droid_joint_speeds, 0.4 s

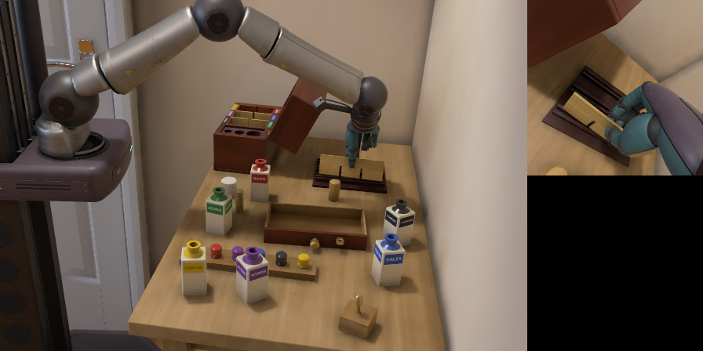R joints 0 60 7 58 36 60 -97, 673 148 67, 0 0 -100, 14 99 0, 0, tips 16 39 123, 23 54 126, 6 52 125, -10 40 62, -21 40 55. Torso joints 664. Base. Camera 443 -1123 667, 1 89 -45, 100 0 3

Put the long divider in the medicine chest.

[0.00, 0.00, 0.00, -0.01, 0.00, 0.01, 0.01, 1.00, 0.000, 0.000, 0.000, 0.001, -0.005, 0.000, 0.000, 0.000, 0.000, 0.000, 0.002, -0.010, -0.001, 0.000, -0.007, 0.000, 0.000, 0.000, 0.000]
